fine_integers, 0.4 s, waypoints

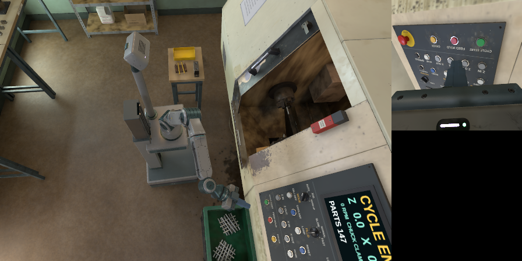R 402 -616 416, 82 -46 -34, 42 89 -19, 0. Base. Camera 128 -704 1545, 7 41 -91, 99 -13 1
40198,-61637,41650,2989,19216,-4853,0,0,0,0

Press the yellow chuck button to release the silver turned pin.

44813,-73649,38736,5085,19155,-8230,28,4,0,2
